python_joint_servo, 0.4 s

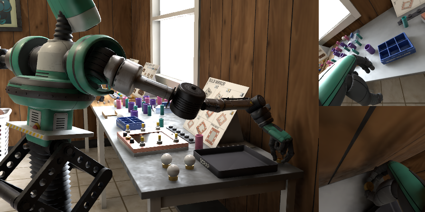R joints 60 49 -46 50 28 -76 80, 578 -590 785, -1 2 -100, 17 -99 -2, 16, tips 15 31 124, 24 62 126, 6 61 125, -10 42 57, -22 41 51. L joints 96 99 -94 126 73 -49 23, 441 357 915, 1 0 -100, -98 17 -1, 61, tips 15 -9 125, 24 -85 125, 6 -84 125, -10 -41 66, -21 -39 60. Torso joints 225. Base. Camera -628 -1108 1222, 72 67 -19, 68 -73 -1
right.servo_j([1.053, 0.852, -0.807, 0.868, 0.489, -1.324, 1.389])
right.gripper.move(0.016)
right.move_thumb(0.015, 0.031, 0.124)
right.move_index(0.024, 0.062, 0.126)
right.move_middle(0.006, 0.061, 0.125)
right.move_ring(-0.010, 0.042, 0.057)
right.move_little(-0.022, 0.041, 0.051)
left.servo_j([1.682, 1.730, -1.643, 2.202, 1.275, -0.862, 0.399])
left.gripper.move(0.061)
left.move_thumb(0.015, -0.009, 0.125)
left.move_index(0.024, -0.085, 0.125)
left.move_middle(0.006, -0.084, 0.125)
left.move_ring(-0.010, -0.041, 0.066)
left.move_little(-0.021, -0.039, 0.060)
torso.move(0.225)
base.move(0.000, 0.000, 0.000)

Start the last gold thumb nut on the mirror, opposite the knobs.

right.servo_j([0.937, 1.082, -0.805, 1.264, 0.673, -1.216, 1.146])
right.gripper.move(0.001)
right.move_thumb(0.017, 0.052, 0.117)
right.move_index(0.022, 0.051, 0.122)
right.move_middle(0.005, 0.052, 0.121)
right.move_ring(-0.011, 0.043, 0.056)
right.move_little(-0.021, 0.042, 0.051)
left.servo_j([1.681, 1.729, -1.644, 2.201, 1.275, -0.861, 0.399])
left.move_middle(0.006, -0.085, 0.126)
